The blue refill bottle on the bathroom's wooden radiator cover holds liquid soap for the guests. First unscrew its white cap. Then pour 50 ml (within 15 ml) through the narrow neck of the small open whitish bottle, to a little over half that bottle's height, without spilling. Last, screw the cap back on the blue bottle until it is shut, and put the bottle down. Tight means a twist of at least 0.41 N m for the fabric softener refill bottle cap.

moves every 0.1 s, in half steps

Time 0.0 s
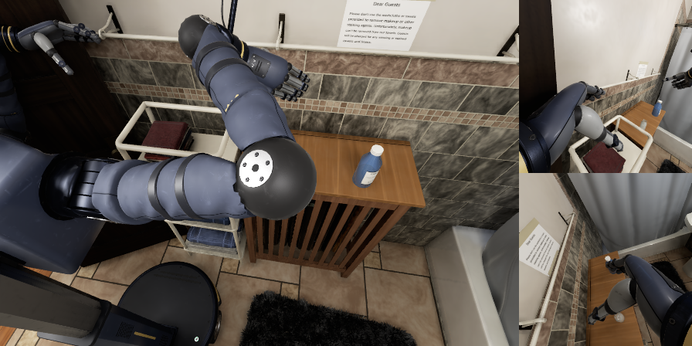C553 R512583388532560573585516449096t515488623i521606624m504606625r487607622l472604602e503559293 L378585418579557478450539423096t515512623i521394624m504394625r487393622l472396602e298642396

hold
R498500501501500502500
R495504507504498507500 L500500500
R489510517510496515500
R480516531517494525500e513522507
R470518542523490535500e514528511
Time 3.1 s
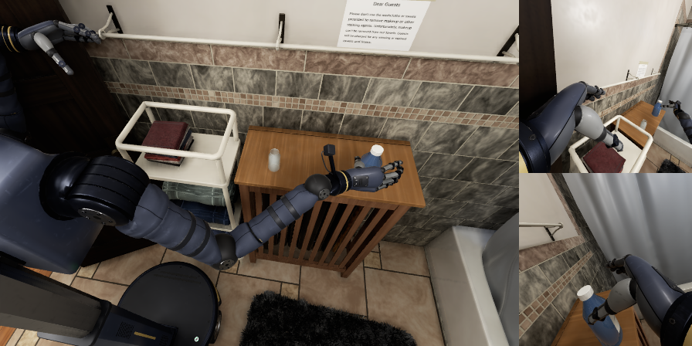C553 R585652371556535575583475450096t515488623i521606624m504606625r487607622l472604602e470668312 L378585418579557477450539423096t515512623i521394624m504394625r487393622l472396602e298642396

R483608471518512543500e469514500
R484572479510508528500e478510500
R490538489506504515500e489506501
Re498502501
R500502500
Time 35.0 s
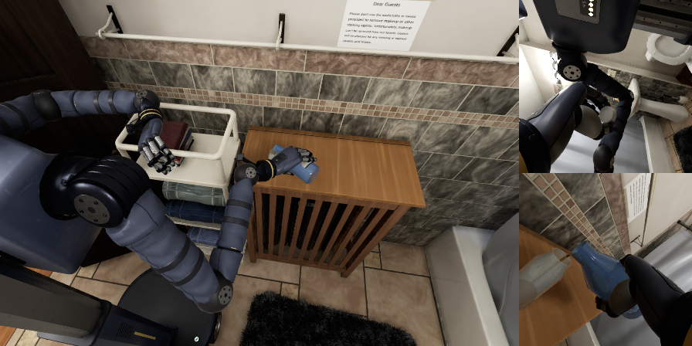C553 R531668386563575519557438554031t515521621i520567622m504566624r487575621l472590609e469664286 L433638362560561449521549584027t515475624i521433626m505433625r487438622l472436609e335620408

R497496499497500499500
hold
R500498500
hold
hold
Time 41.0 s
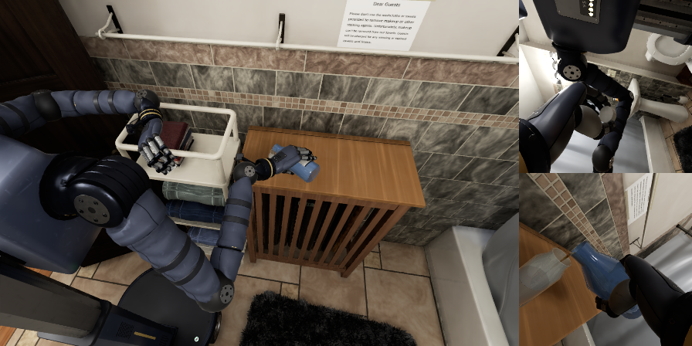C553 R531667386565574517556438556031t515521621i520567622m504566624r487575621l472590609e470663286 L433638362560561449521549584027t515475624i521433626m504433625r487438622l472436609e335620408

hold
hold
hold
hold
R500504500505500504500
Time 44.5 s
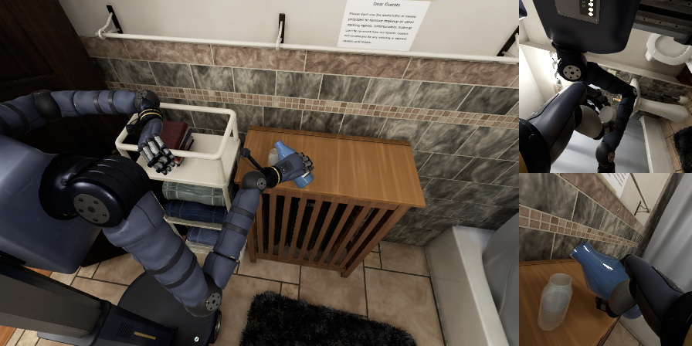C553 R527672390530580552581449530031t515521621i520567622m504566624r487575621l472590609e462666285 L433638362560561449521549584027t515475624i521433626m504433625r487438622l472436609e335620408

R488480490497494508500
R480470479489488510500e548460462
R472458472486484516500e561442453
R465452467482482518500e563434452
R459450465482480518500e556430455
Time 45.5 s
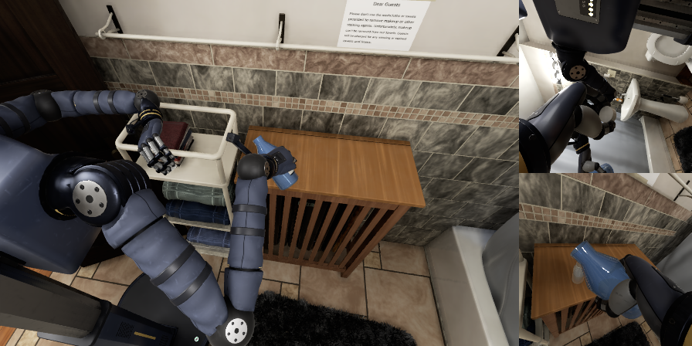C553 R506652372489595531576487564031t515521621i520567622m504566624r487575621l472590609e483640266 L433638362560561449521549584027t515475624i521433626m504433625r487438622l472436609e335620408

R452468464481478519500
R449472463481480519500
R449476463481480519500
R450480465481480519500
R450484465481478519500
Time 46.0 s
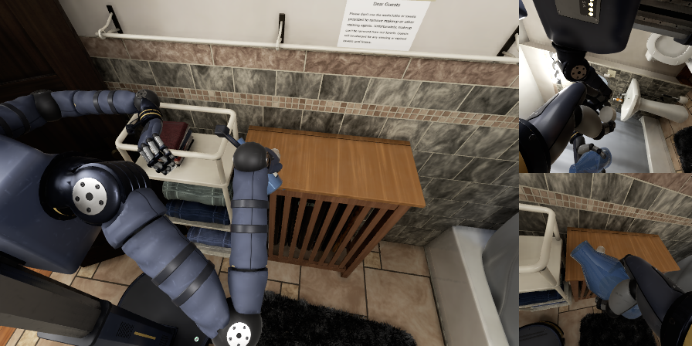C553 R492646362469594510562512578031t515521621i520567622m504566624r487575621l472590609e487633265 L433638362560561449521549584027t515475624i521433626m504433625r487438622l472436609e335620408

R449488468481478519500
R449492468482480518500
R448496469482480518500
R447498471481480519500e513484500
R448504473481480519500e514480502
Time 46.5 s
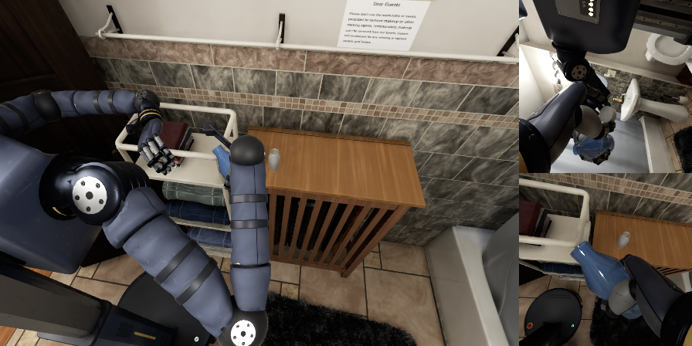C553 R477645353453587487542535584030t515521621i520567622m504566624r487575621l472590609e490630265 L433638362560561449521549584027t515475624i521433626m504433625r487438622l472436609e335620408

R449508475481478519500
R447514476481478519500
R448518477482480518500
R449522479481480516500
R448526482481480516500e513498516
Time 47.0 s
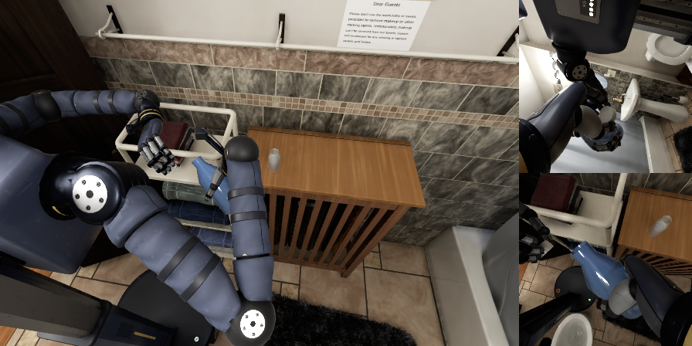C553 R462650345444574463518555582030t515521621i520567622m504566624r487575621l472590609e493626267 L433638362560562449521549584027t515475624i521433626m504433625r487438622l472436609e335620408

R449532484481478516500e511510521
R450536486482478518500
R452540491481480516500
R458540493485482515500
R469530496489488510500i500473492r500494499
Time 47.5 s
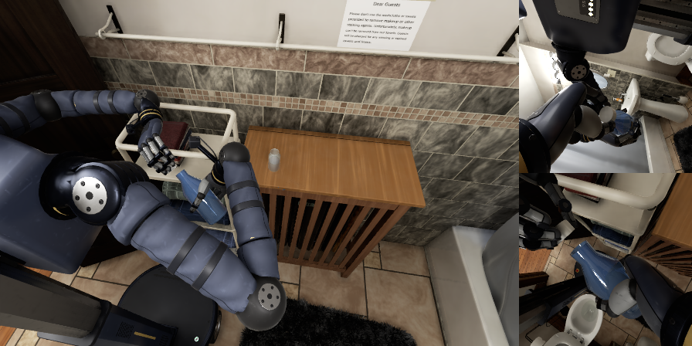C553 R450659341443557441493568573030t515521621i520567622m504566624r487575621l472590609e498625273 L433638362560562449521549584027t515475624i521433626m504433625r487438622l472436609e335620408

R480520497494494505500
R490508498496496502500
R497502499
hold
R500498500502502499500 Lt500480494i498514496m501505498
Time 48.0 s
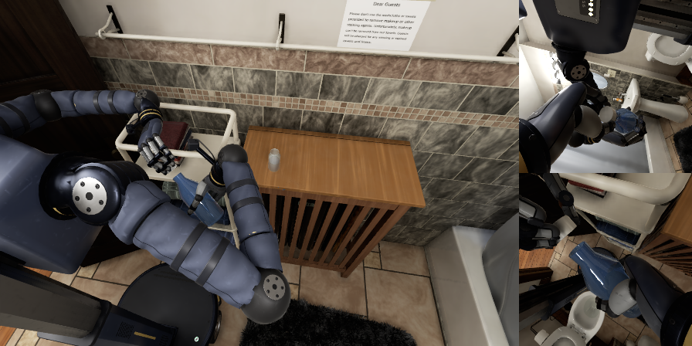C553 R448661341443555439490570571031t515521621i523567623m505566624r487575621l473591609e500623276 L433638362560561449521549584027t515475624i521433626m504433625r487438622l472436609e335620408

R500498500
hold
hold
hold
R497498504500500500500
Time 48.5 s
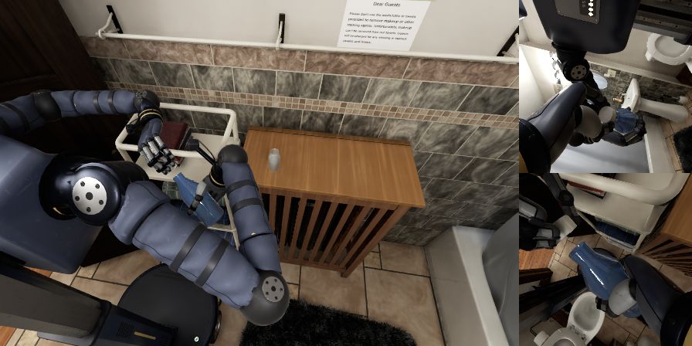C553 R448661341443555439491569571031t515521621i523567623m505566624r488575621l473591609e499624275 L433638362560561449521549584027t513475624i520433626m504432625r487438622l472436609e335620408

R496496505501500502500t507547480r501494499l498497501
R497496506502502504500 Lt503480494i500513496m501506498
R497496506502502504500
R491496509505500506500
R486496512509500509500
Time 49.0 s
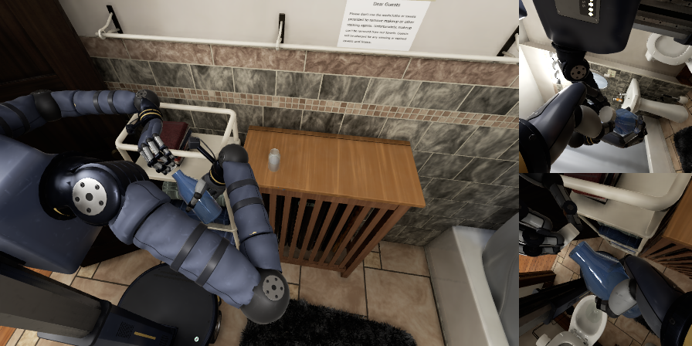C553 R446660343440554441488566574030t516521621i524567623m505566624r488575621l473590609e499624276 L433638362560561449521549584027t514475624i520432626m505432625r487438622l472436609e335620408

R484500513511500512500
R486502512512500514500
R488500508509500509500
R494498505
R496498505
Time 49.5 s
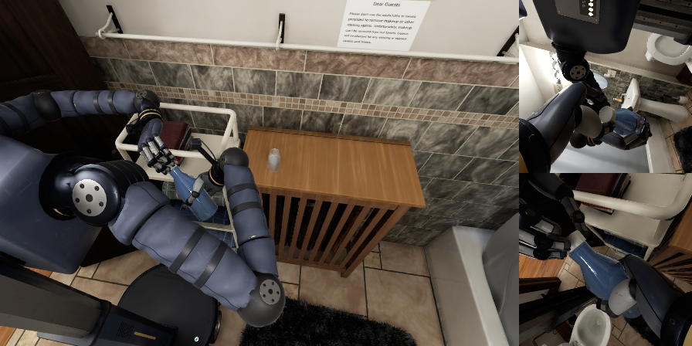C553 R443660346436553445483560578030t516521621i524567623m505566624r488575621l473590609e498627275 L433638362560562449521549584027t514475624i520432626m505432625r487438622l472436609e335620408

R496498505t507547481i496472491l499497501
R493500504
R495502503
R499502503495502496500i504473492m501492497r500495500
R503498501492502493500
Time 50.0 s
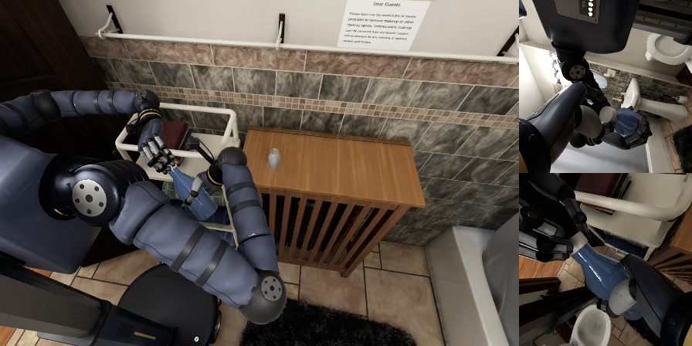C553 R443661346436554445484561578030t515521621i519568623m505564624r488573621l473589609e498627276 L433638362560562449521549585027t516476624i520433625m505433625r487438622l472436609e334620408

R505494497489500488500
R508488494485500485500
R510486493485500483500i500472491r500494499
R508486494485500483500
R504488495
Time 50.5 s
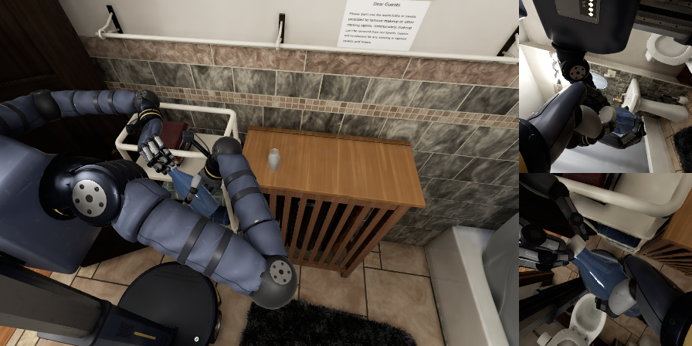C553 R445658345443555439492571570029t516520621i529565622m505564624r489574622l474592608e503622281 L433638362560561449521549584027t515475624i521432625m505433625r487438622l472436609e335620408

R499492498495500496500i491473490r499493498l497495502
R497492499
R496492500
R495494503
R495494503t508548480i490473490r500493498l497494502
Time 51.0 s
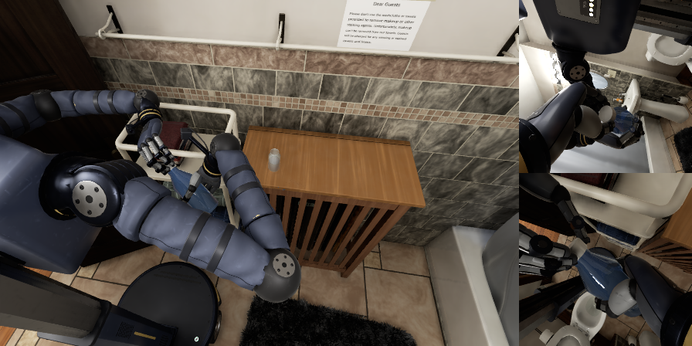C553 R444656345443554438493572569029t516520621i530564622m506564624r488574622l474592608e505620284 L433638362560561449521549584027t515474624i521432626m505432625r487438622l472436609e335620408

R496494502
R496496502
Rt508547481i498473492r501493498l502496501
hold
hold
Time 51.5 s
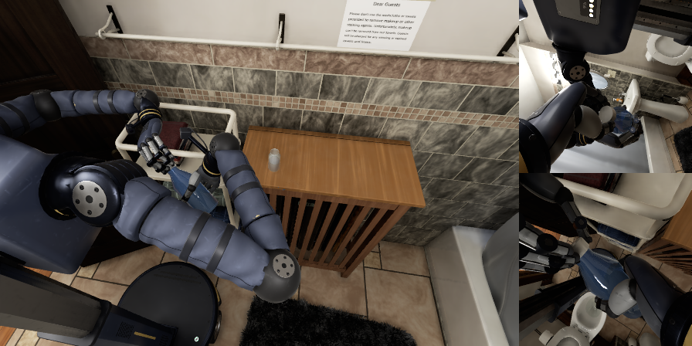C553 R444656345443554438492571570029t516521621i525567623m505563624r489572621l473590609e505620283 L433638362560561449521549584027t515475624i521432625m505432624r487438622l472436609e334620408

Ri495471489l501497501
R498498501 L502502499504504495500
L502502499523524479500
L502502499545546461500e549452504
L504502498557556453500e555428505
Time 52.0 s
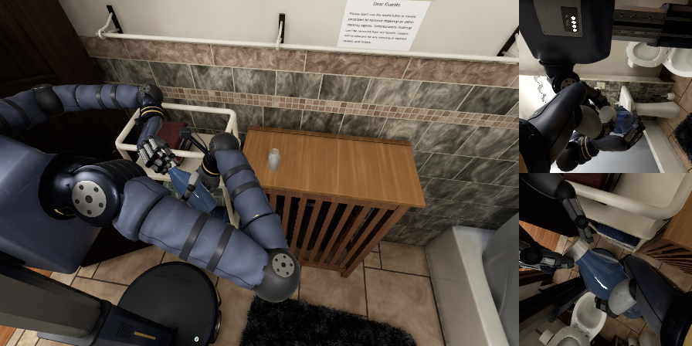C553 R444656345443554438493571570028t517521621i524565622m505563624r489572621l473590609e505620284 L433638362561561449548524585027t516475624i521432625m505433624r487438622l472436609e339616409

L505502497560560451500
L504500498560560451500
Ri495473491l502496501 L502500499560560451500
L502500499560560451500
L502500499561558453500
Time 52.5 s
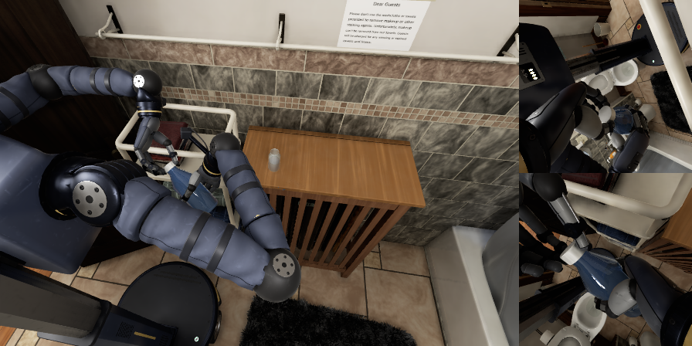C553 R444656345442554438493572569029t517520621i531564622m506563624r490573621l476591608e505620284 L433638362561561449579455541027t514474623i520432625m505432625r487438622l472436609e348601409

Ri490472490r499494498l498496502 L504502500561558453500
Rt508548481l497494502 L504502500558560452500
L504502498558560452500
Ri500474493l502498501 L502498495560560451500t500483495i500516496m500507498
Ri502475493 L500496496560560451500
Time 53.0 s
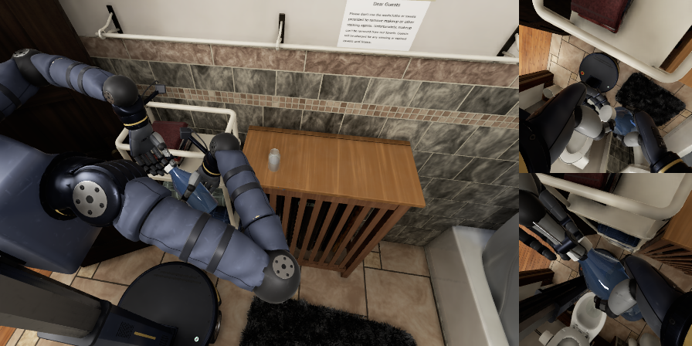C553 R444656345443554439492571570029t518520621i520567623m505562624r488571621l473587610e504620283 L434638362561561449552421467027t516473623i521431626m505431625r487438622l472436609e346590409

L502496495558560452500
Rt506547481i499472491 L503498496558560452500
L503498496555556454500e471504508
L500498496534536469500
Ri504475493l500499500
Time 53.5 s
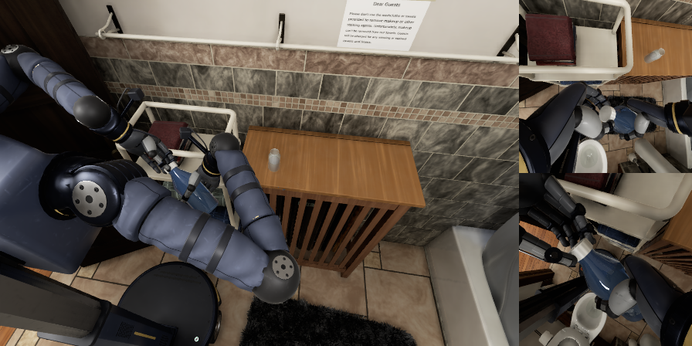C553 R444656345443555439492571570029t516521621i515567623m504562623r488571620l474587610e504620283 L434638362560561449501435424027t515473623i522431626m504431626r487438622l472436609e339588411

L501496497503502496500
L503496496
Ri502473492m500494497l499499500
Lt501487497i499512497m500507498
Lt500496499i500504499m500502499
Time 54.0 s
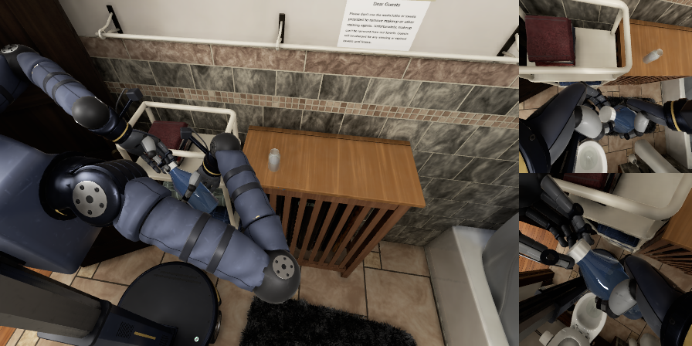C553 R444656345442554439493571570029t516521621i521567623m505562623r489572621l474587609e504620283 L434638362561561449501436424028t514474624i521432626m504432625r487438622l472436609e339588411

Ri499472490r500495499l499498501 Lt500500499i500499500m500499500r500499500l500499500
Lt500501500i500497500m500497500r500497500l500497500
Lt500502500i500496500m500496500r500496500l500496500
Lt501503500i500495500m500495500r500495500l500495500
R500500500501498497500 Lt501510501i500490500m500491500r500487500l500486500
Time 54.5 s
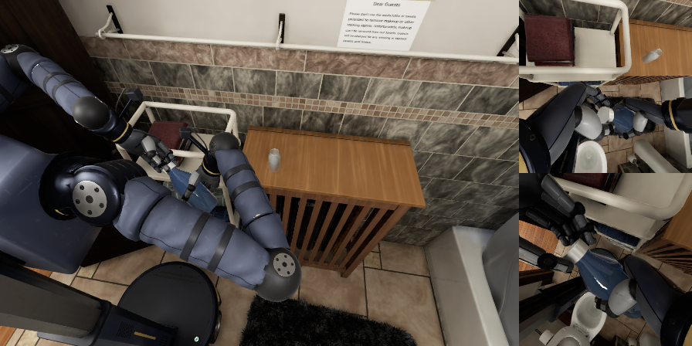C553 R444656345443554438493571570028t516521621i525565622m505562623r489572621l474588609e505620284 L434637362561561449500435424037t514478623i521426626m504426625r487433622l472431609e339588411

Lt501508501i500493500m500494500r500487500l501488500
Lr500489500l501490500
R500498500i495473490l498497501 Lt500502500
Lr500498500l500498500
hold
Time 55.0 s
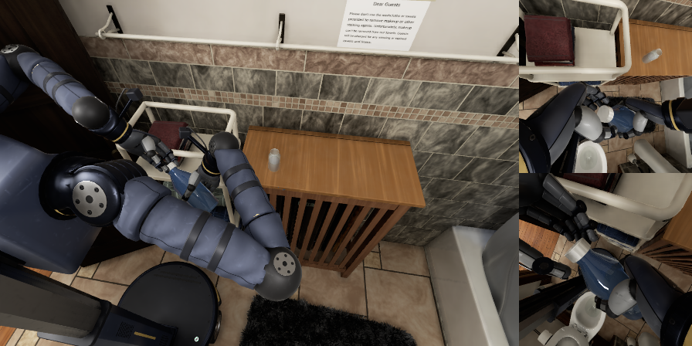C553 R444656345444555438493571570028t517521621i520566622m505562623r488571621l472587610e505619284 L434637362561561449500435424050t515485624i521421626m504421625r487420622l473418609e339588411

Ri499474492r500495499 L500500500496496505500
L499500503473472523500
Ri501475493r500495499l501500500 L499500503449448545500
L498502501435436554500
L500502500432434556500e531500491
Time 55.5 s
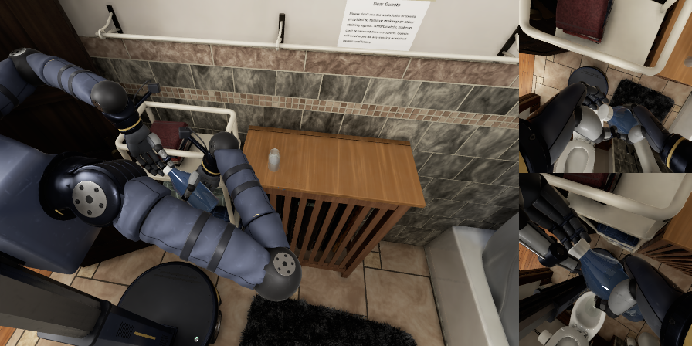C553 R444656345444555438493571570028t518521621i518567623m504561623r488569620l473587610e505619284 L434638362561561449547421462050t515486624i521421626m504421625r487420622l473418609e345590410

L498502501432434556500
Rt505546482m500496498 L498500501435434556500
L497502499434434555500
L497502499434434555500
L497502499434434555500
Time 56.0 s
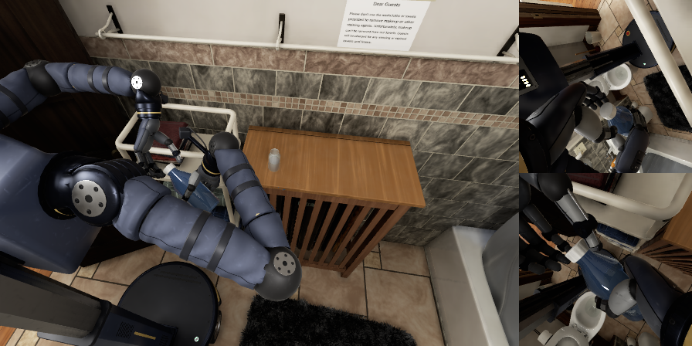C553 R444656345444555438493571570028t517521621i518567623m504561623r488569621l473588610e505619284 L434638362560561449579460546050t515486624i521420626m504421625r487420622l473418609e349597409

L497500499434434555500
L496500497435434554500
L495500498435434554500
L496500497434434555500e446552505
L497500499438440550500
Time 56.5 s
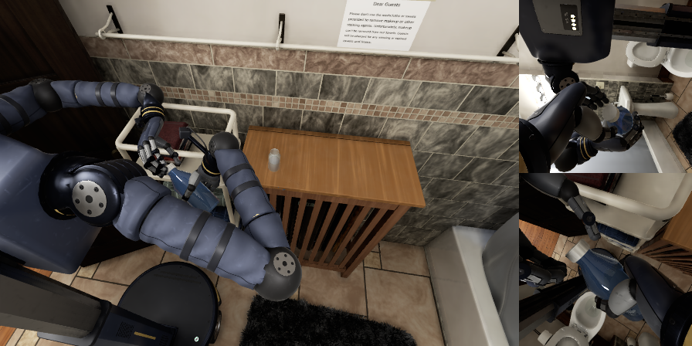C553 R444656345444555438493571570028t517521621i518567623m504561623r488569621l473588610e505619284 L433638362560562449535537586050t515486624i521420626m504421625r487420622l473418609e340612410

L497500499462462531500
L497500499485486510500
hold
Rt505546482i501473491l499499500 L502500499
hold
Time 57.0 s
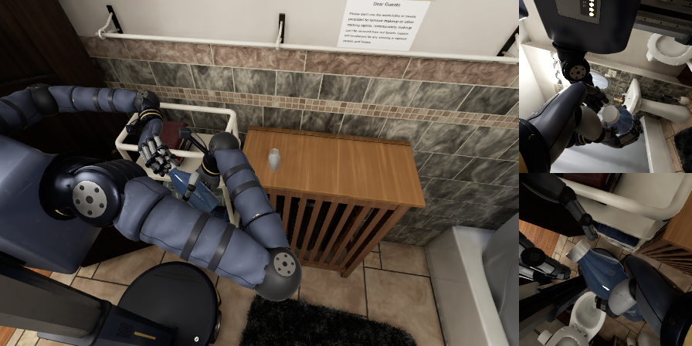C553 R444656345444555438493571570028t516521621i516567622m504561623r488569620l473587610e505619284 L433638362560561449521550584050t515486624i521420626m504421625r487420622l473418609e335616410

hold
R496500500503504505500
R496502500505506513500t505546483i505474493m501496499r500496499l500498500
R495502498506508515500
R496500500505508513500
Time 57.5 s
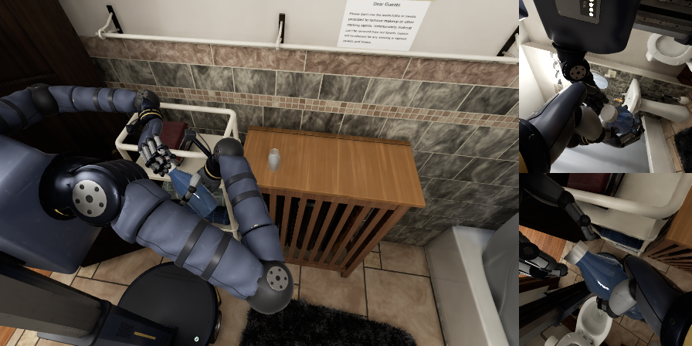C553 R443656346436551443490568573028t513522621i521567623m505561623r488569621l473587609e501624280 L433638362560561449521550584050t515486624i521420626m504421625r487420622l473418609e335616410

R496500500505504509500t507546482i500472491l499497501
hold
R498500501500500500500
Rt509546482m500496498r500495499
R502498499
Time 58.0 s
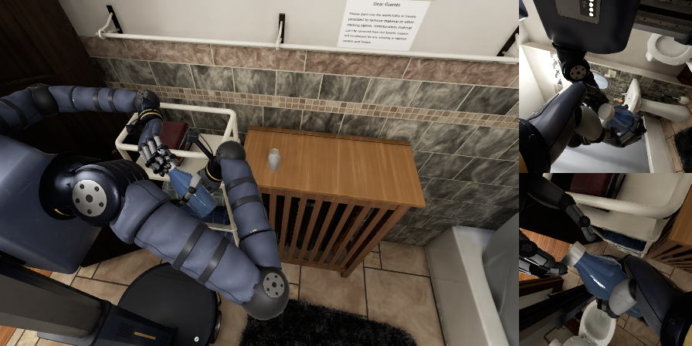C553 R442656346434550444488567573027t514521621i527566622m505562623r489571621l475589608e500626278 L433638362560561449522550584050t515486624i521420626m504421625r487420622l473418609e335616410

R505498497t509546482i493472490l496494502 L504498495503498501500
R512498496 L509496491504496500500
R515500494 L511496487507494501500
R517500493 L513496486507492501500
R515498494 L513496486506494499500
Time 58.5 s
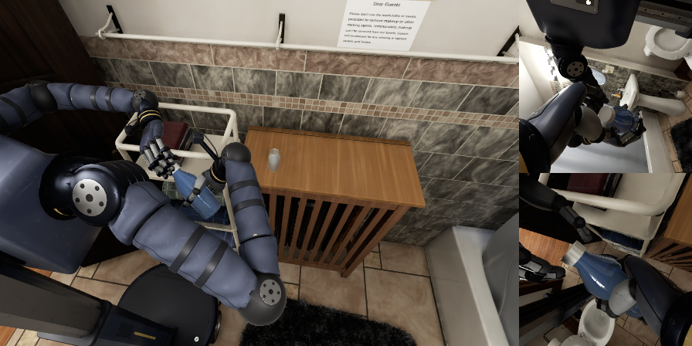C553 R446656345434550444489567574027t515521621i527566622m505562623r489570621l474589609e498627276 L436637359562564455517545588050t515486624i521420626m504421625r487420622l473418609e336613410

R512498496 L511496490506496499500
Rt509547482i493472490m500497499
hold
hold
R500498500
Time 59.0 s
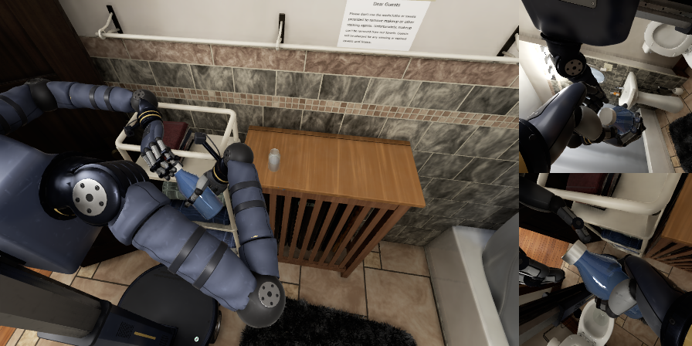C553 R447656344434550444489567573028t517521621i525566622m505562624r489570621l473588609e498627275 L437637359563565457516543589050t515486624i521420626m504421625r487420622l473418609e336612410

Rr500494498l499496501 Lt500495500i500505499m500504500r500504500l500504500
Lm500505500r500505500l500505500
Lt500495500i500506500m500505500r500505500l500505500
Lt500496500i500504500m500505500r500505500l500505500
Lt500496500i500504500m500505500r500505500l500505500
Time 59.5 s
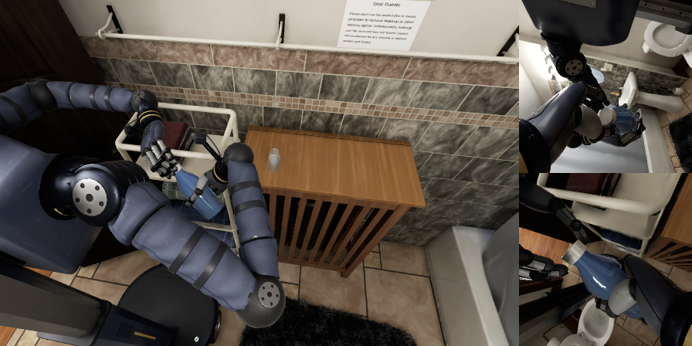C553 R447656344434550444489567573028t517521621i525566622m505562624r489570621l473588609e498627275 L437637359563565457516543589037t515480624i521428625m504428625r487427622l473425609e336612410

Li500505500m500505500r500505500l500505500
Rl500496501 Lt500501500m500505500r500505500l500505500
Lt500502500i500504500m500505500r500505500l500505500
Li500505500m500505500r500505500l500505500
Li500505500m500505500r500505500l500505500
